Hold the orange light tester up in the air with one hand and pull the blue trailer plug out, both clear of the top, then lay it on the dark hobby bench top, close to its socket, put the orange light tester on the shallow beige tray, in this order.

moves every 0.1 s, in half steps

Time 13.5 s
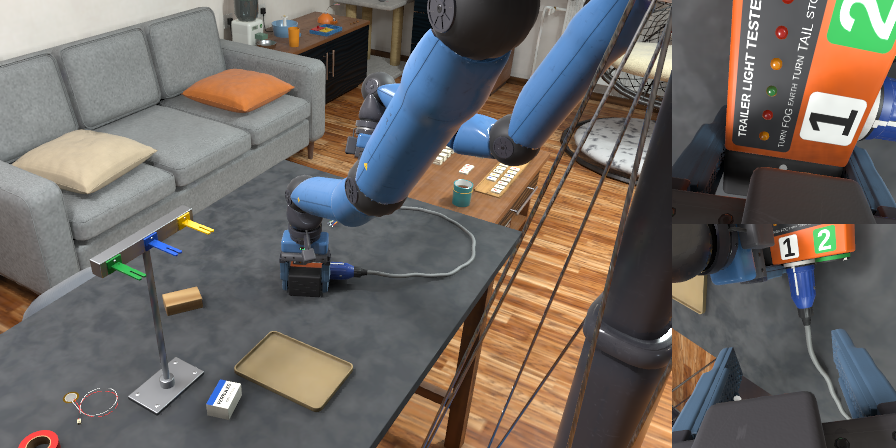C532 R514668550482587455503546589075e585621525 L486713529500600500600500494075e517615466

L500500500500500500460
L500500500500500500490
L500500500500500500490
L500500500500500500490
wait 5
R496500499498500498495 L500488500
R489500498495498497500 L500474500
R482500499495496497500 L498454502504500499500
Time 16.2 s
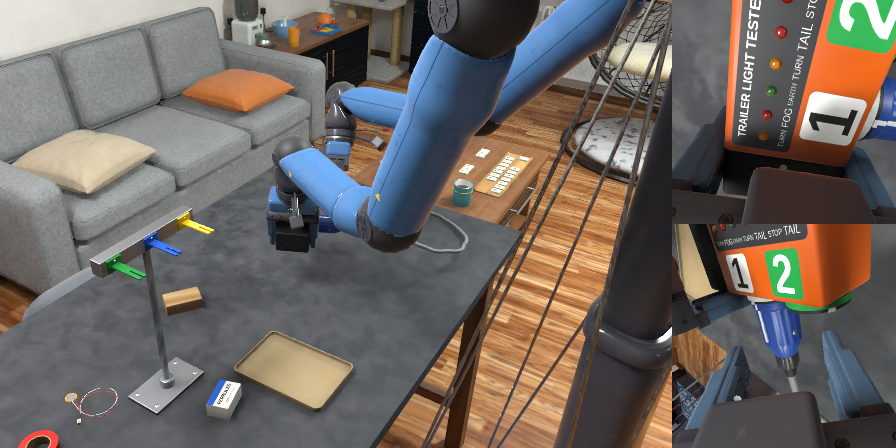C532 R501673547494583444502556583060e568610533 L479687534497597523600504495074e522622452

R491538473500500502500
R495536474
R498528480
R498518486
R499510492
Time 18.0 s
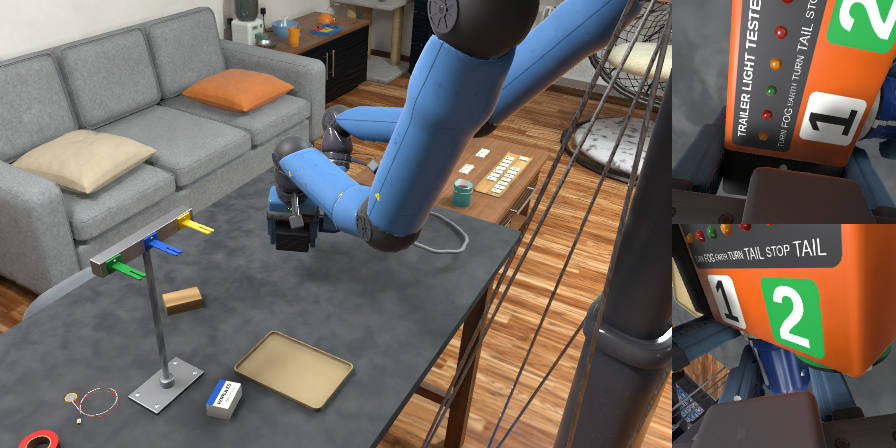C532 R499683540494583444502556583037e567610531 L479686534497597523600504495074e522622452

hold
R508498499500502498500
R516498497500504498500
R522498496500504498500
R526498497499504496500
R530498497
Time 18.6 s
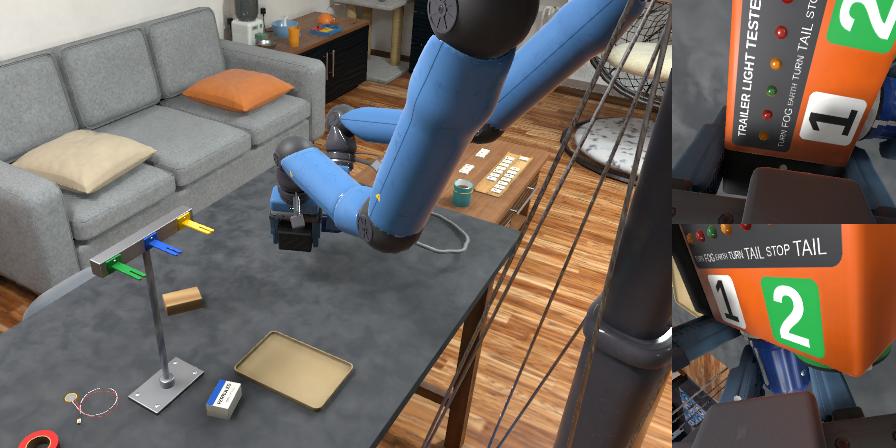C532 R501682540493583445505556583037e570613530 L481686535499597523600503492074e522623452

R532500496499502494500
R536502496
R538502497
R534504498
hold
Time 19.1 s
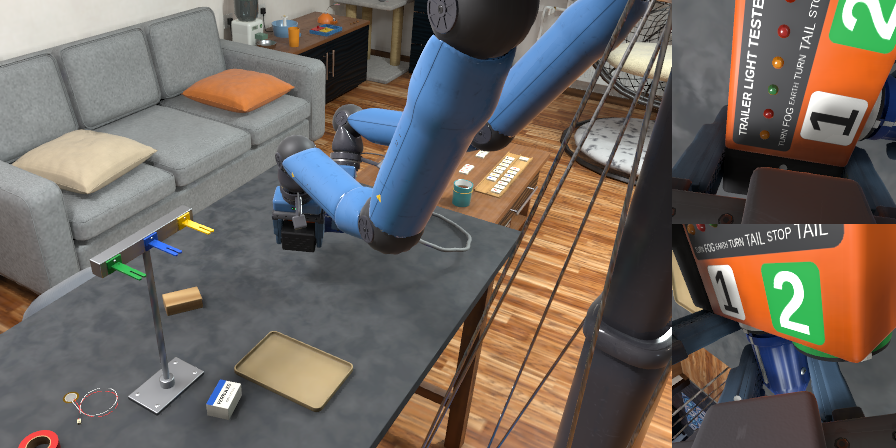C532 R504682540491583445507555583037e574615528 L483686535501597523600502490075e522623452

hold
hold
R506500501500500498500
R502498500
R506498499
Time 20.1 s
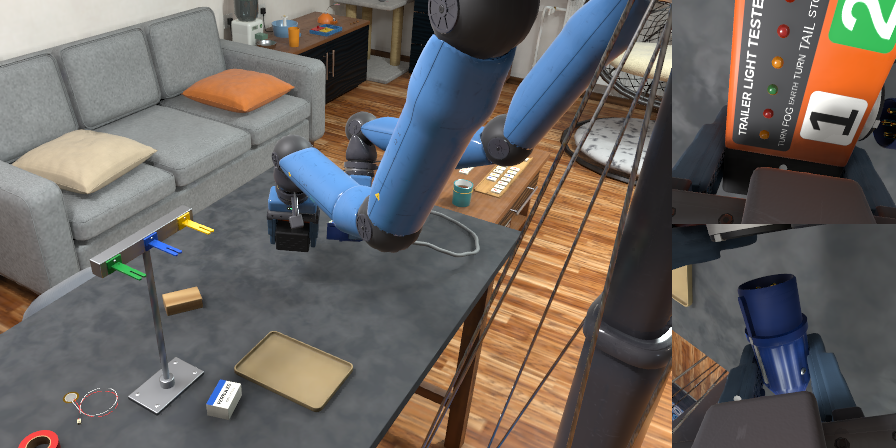C532 R513687537495588453499547588037e582621521 L480686534498597523600504495074e521622452

R500534467533488500500
R496534466532488498500
R496536466530488499500
R498536468531488501500
R499536470531488501500
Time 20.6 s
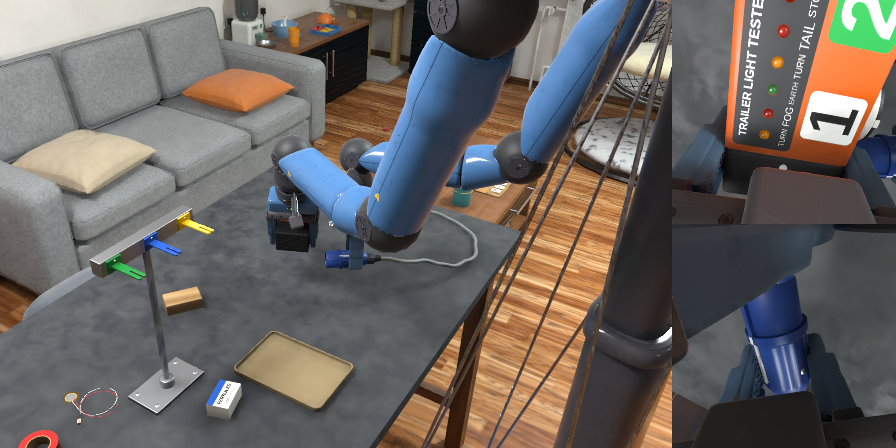C532 R512698527500598481488518598037e586624511 L479686534498597523600504495074e521622452

R499544470531490501500
R499550474525492502500
R499548484514494501500
R499540494
R500528500502500500500
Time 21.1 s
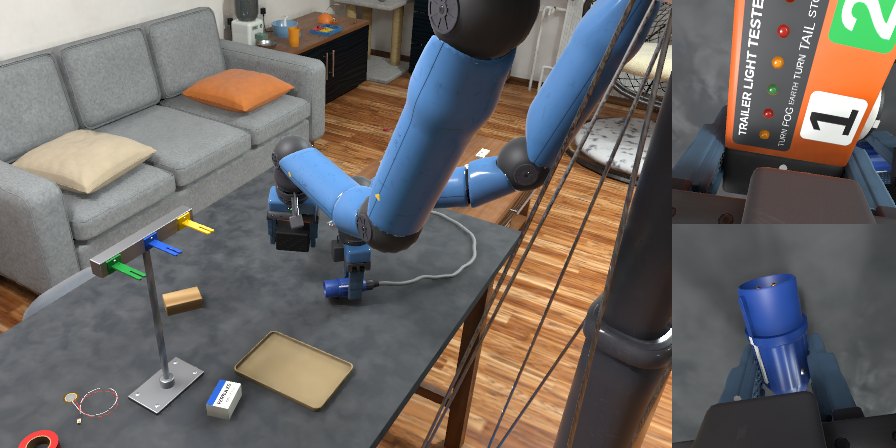C532 R512710522500600499481500598037e585624507 L480686534498597523600504495074e522622452

R500518500
hold
hold
hold
hold
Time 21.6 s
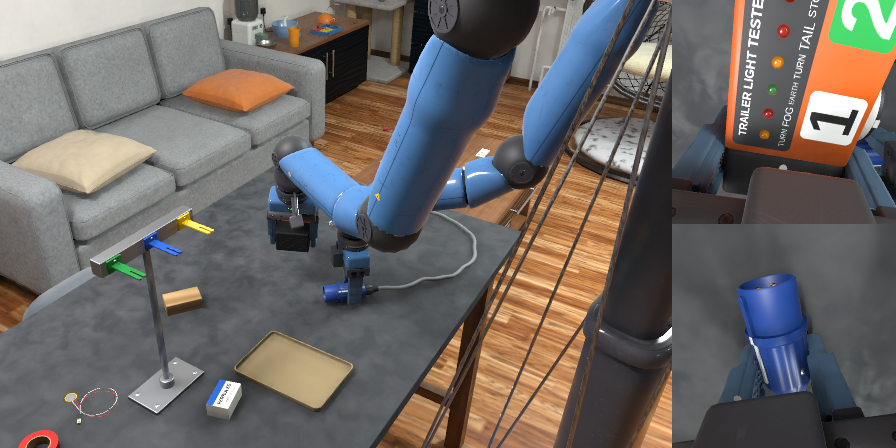C532 R512713522500600500482500598037e584624507 L480686534498597523600504495074e522622452

R500500500500500500528
hold
hold
hold
hold
hold
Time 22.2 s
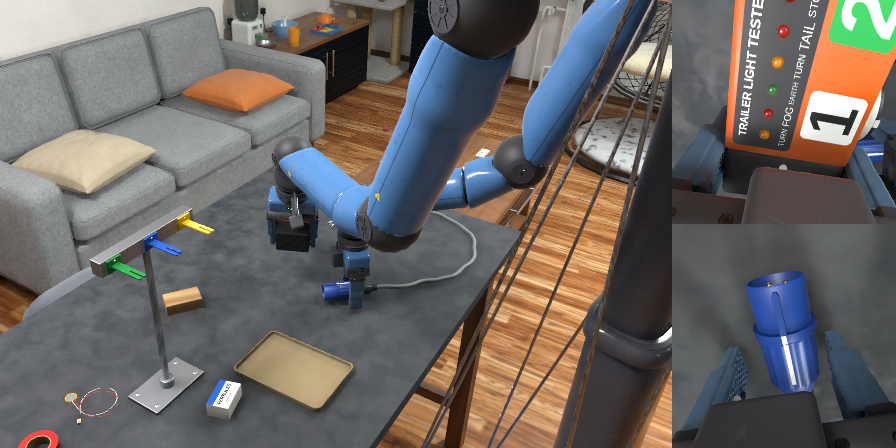C532 R512713522500600500482500598065e584624507 L480686534498597523600504495074e522622452

R502494500
R502482500
R502464500
R502446500
R502430500
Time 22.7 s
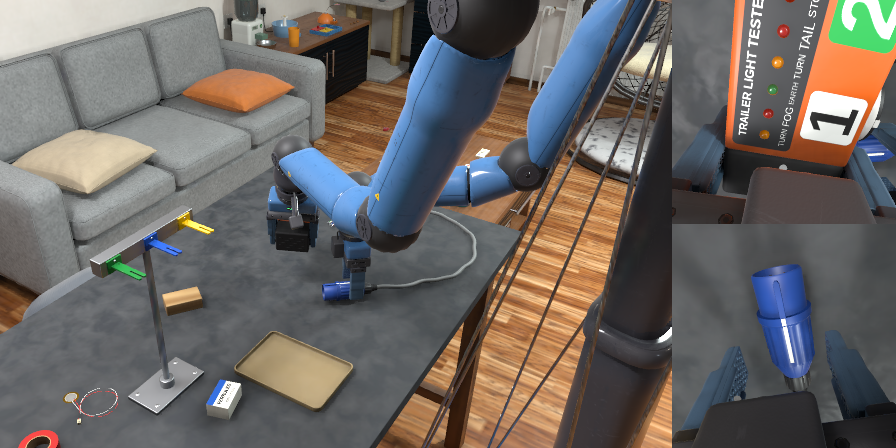C532 R512705522500600500482500598065e587625507 L480686534498597523600504495074e521622452

R504418501
R507414503
R507422503
R507438503 L500498500500500502500
R507456503
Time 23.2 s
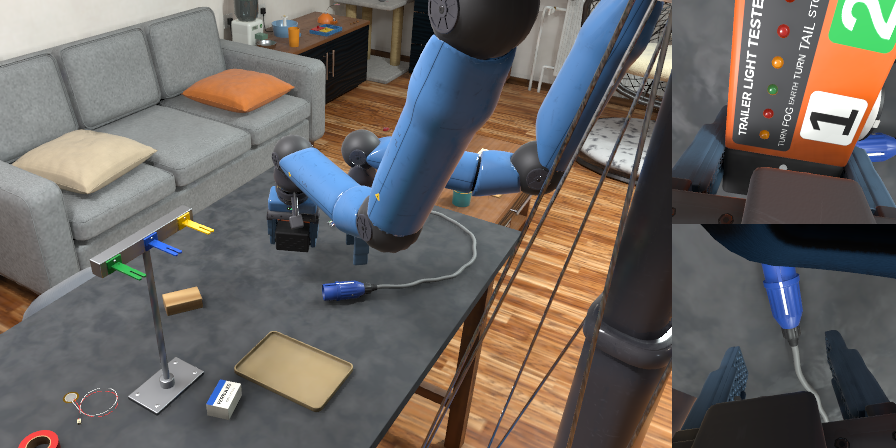C532 R513684523500600500482500598065e591626506 L480686534497597523600504495074e522622452

R504472501
hold
hold
hold
R500498500 L499498486500494498500
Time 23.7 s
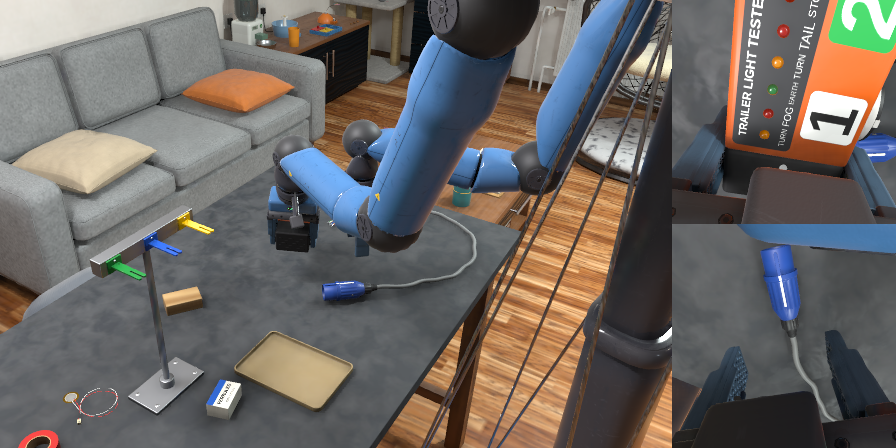C532 R513681523500600500482500598065e592626506 L480687534497597522600504495074e522622452

L496500468500488498500
L497502448497480496500
L496504432497474496500
L498506423495470497500
L504506420495468495500
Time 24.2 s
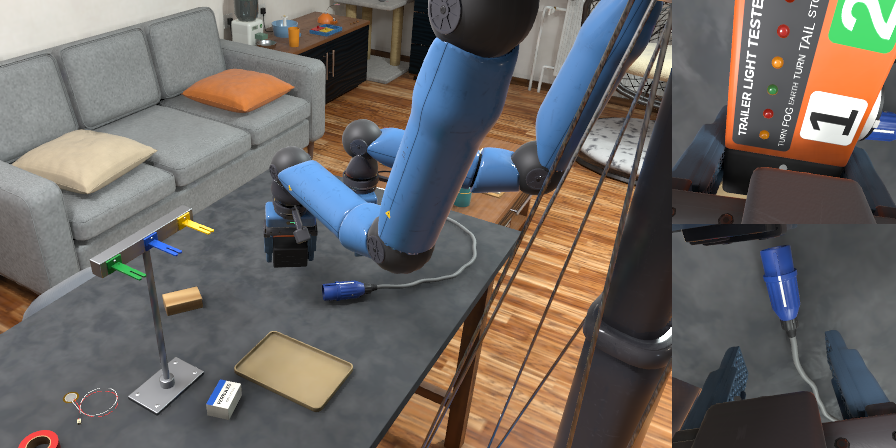C532 R513681523500600500482500598065e591626506 L478688519496598518599501515074e526626442

L508506423495466495500
L510506423495466495500
L515506424495468495500
L517506424493468495500
L519506423493468497500
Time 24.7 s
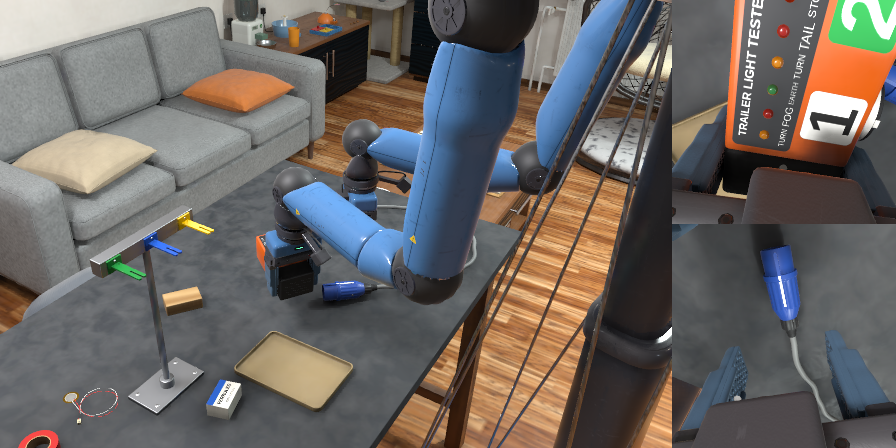C532 R513681523500600500482500598065e591626506 L482690497496599511589498546074e534629429

L523506425495468497500
L525504426495468495500
L527504426495468495500
L527508426495468495500
L528512428493468497500
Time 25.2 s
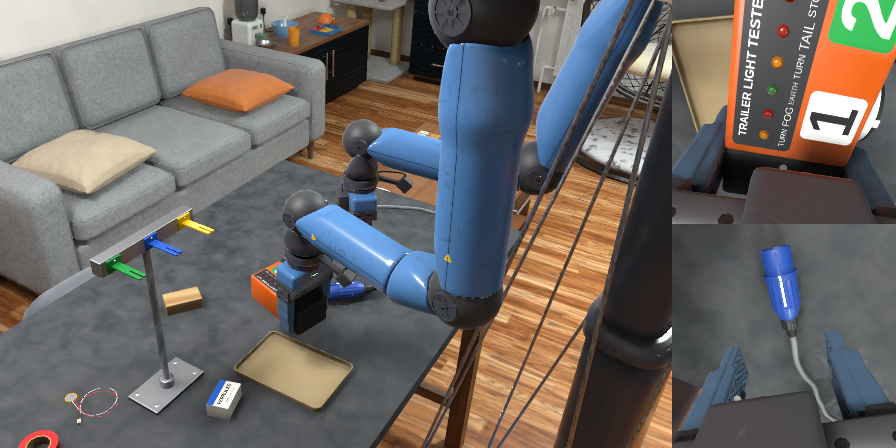C532 R513681523500600500482500598065e591626506 L488692476498600505569497572074e545628416

L526524430493468497500
L525538437495472497500
L518552454497480496500
L509560474498488498500
L504552489
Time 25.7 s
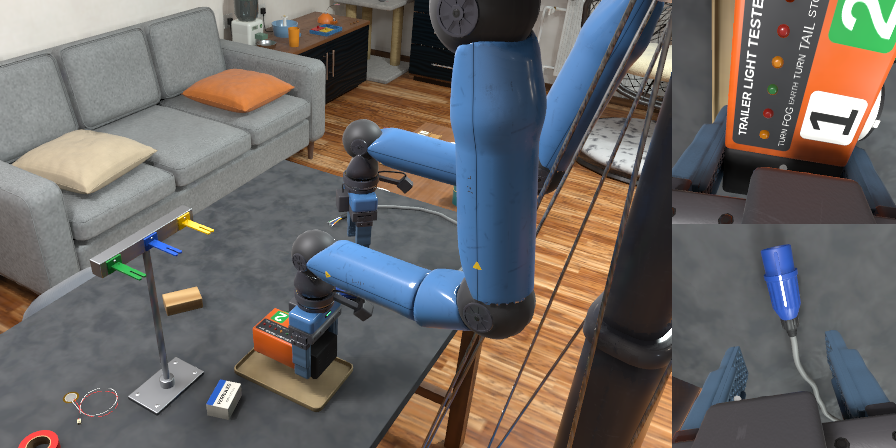C532 R514680523500600500482500598065e591626506 L494705462501600500551499586074e553627411

L502538498
L500526500
L500518502
L500508502
L504502499
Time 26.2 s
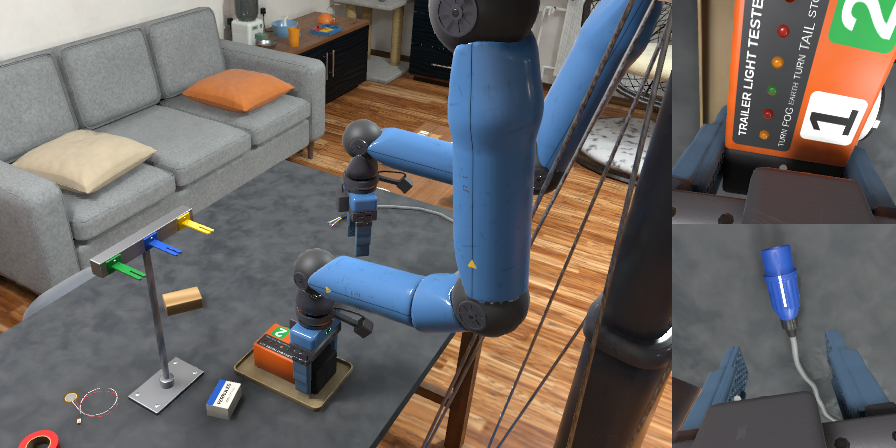C532 R514681523500600500482500598065e591626506 L494712461500600500551500586074e551627412

hold
R500500500
L500498500
hold
hold
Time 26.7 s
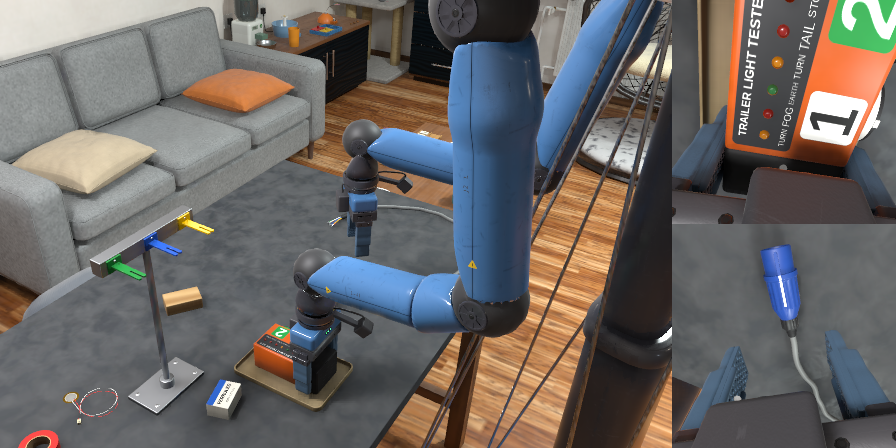C532 R514681523500600500482500598065e591626506 L494712461500600500551500586074e551627412

hold
L500498500
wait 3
L500498500500500500520
L500500500
hold
hold
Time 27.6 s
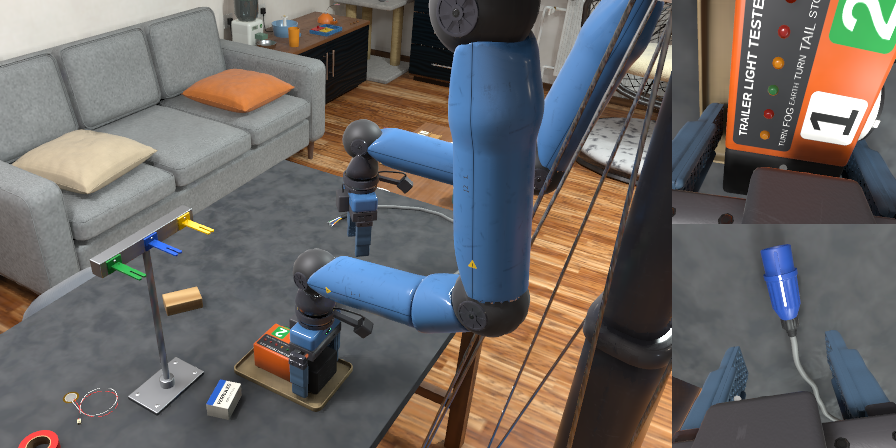C532 R514681523500600500482500598065e591626506 L494712461500600500551500586094e551627412

hold
L502492500
L502478500
L502458500
L500434500
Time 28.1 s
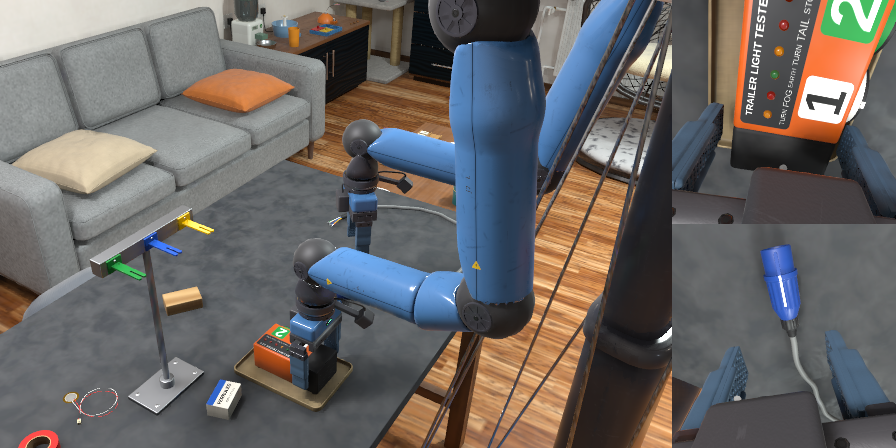C532 R514681523500600500482500598065e591626506 L494705462500600500551499586094e553627411

L500418500
L502408498
L500408498
L500416500
L500436500
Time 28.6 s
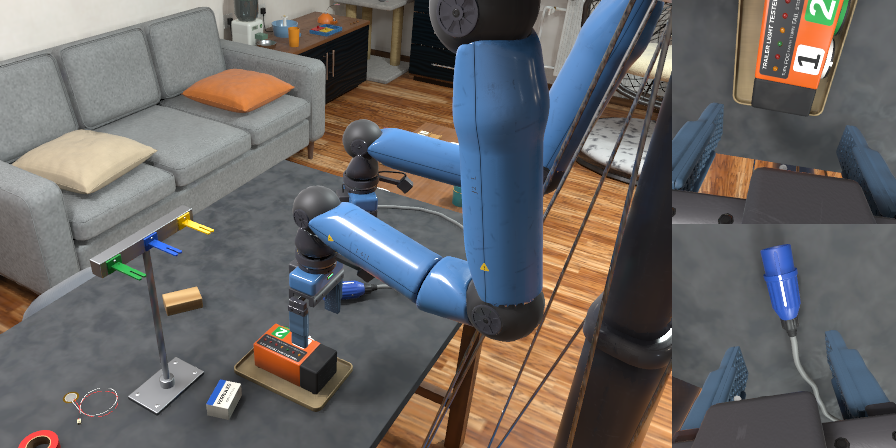C532 R514681523500600500482500598065e591626506 L494681461500600501551499586094e555626409

L500456500
L500476500
L500490500
hold
hold
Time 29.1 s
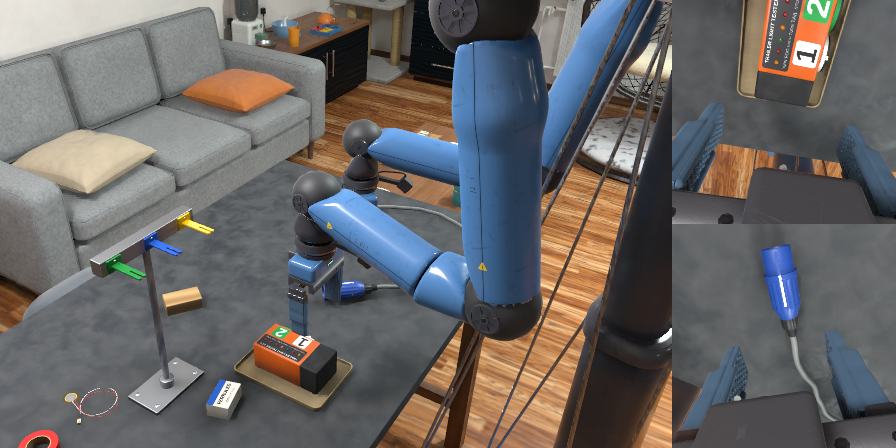C532 R514681523500600500482500598065e591626506 L494676461500600500551499586094e554626410

hold
hold
hold
hold
hold
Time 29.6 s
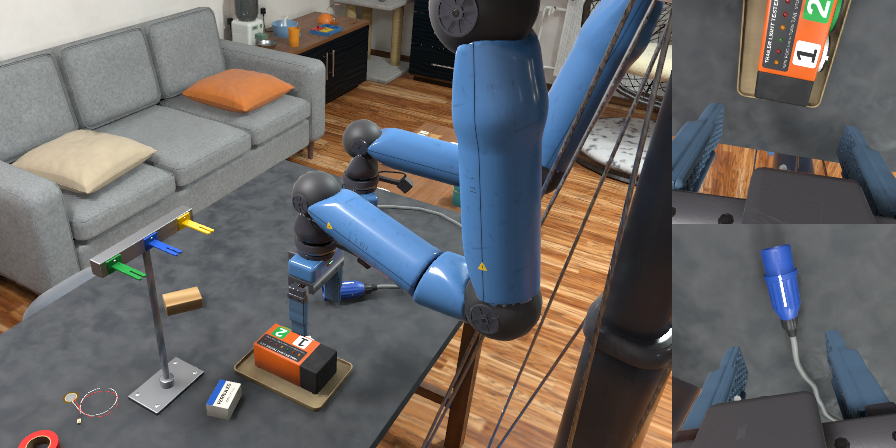C532 R514681523500600500482500598065e591626506 L494676461501600500551499586094e554626410

done
